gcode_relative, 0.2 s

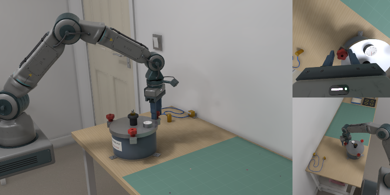R 582 -242 136, 0 0 -100, -81 -58 -1, 45. Camera -119 -1379 645, 48 82 -31, 86 -51 -5

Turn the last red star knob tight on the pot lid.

G91 G1 X0.0 Y-0.1 Z0.7 A0.0 B0.0 C-20.8 S28.5
